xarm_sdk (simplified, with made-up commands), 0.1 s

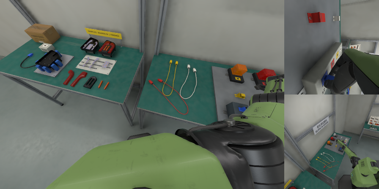R 108 -776 58, -72 28 -63, -31 -95 -7, 4, tips 19 32 124, 16 58 125, 7 45 63, -10 43 56. Base. Camera 115 -10 575, 48 -9 -87, -18 -98 0
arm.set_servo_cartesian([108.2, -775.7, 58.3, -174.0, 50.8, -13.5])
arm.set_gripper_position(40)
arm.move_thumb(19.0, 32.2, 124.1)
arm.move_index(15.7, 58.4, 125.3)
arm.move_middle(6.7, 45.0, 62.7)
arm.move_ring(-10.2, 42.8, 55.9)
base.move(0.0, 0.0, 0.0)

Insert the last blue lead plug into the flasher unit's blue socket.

arm.set_servo_cartesian([108.5, -774.3, 56.5, -173.7, 51.0, -13.3])
arm.set_gripper_position(0)
arm.move_thumb(21.0, 45.8, 119.6)
arm.move_index(18.8, 44.5, 119.9)
arm.move_middle(6.7, 44.8, 63.0)
arm.move_ring(-10.2, 42.7, 56.2)
